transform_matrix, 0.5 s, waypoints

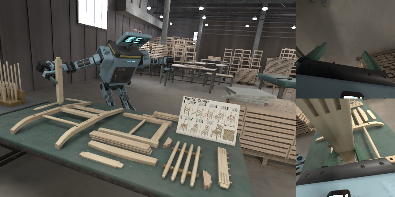R 264 -727 875, 76 44 -48, 50 -86 0, 50. L 321 483 877, 0 0 -100, 0 100 0, 110. Base. Camera 1831 -1109 1182, -73 63 -26, 63 77 8
right matrix: 0.415 0.502 0.759 0.264 0.242 -0.865 0.440 -0.727 0.877 0.001 -0.480 0.875; gripper: 0.050
left matrix: -1.000 0.000 0.000 0.321 0.000 1.000 0.000 0.483 0.000 0.000 -1.000 0.877; gripper: 0.110
base: 0.000 0.000 0.000

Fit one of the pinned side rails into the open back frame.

right matrix: 0.426 0.505 0.750 0.265 0.247 -0.863 0.441 -0.725 0.870 -0.003 -0.493 0.864; gripper: 0.040
